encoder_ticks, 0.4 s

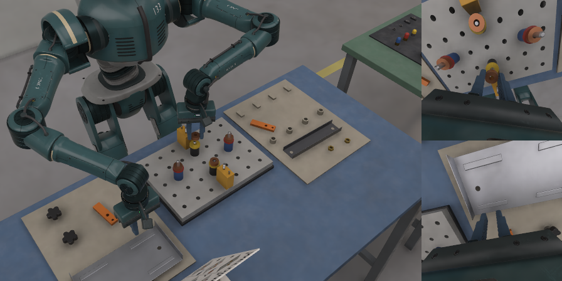R joints 80 46 -89 76 -95 82 31, 543 -302 918, 0 0 -100, 0 -100 0, 20. L joints 91 17 -97 103 90 -82 55, 391 2 966, -1 -1 -100, -51 -86 2, 27. Torso joints 433. Base. Camera 1176 -602 1971, -53 45 -72, 63 78 3
2960,2566,1033,2912,966,2986,2397,20,3085,2242,940,3221,3073,1113,2676,27,433,0,0,2048

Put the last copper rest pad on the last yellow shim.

2960,2566,1033,2913,966,2987,2397,20,3075,2237,934,3216,3060,1123,2679,0,432,0,0,2048
